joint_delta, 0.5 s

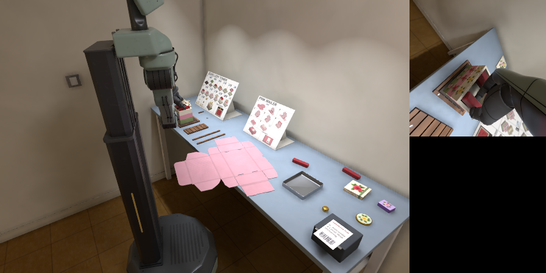R joints -89 31 92 -19 -98 -40, 181 610 132, 60 -19 -78, -24 88 -40, 8, tips 20 36 149, 21 74 150, 8 53 78, -14 51 69. Torso joints 628. Base. Camera 134 -1024 824, 10 86 -50, 99 -15 -5

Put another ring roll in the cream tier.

R512506491528494502492t501508498i501493498m500499501r500500500
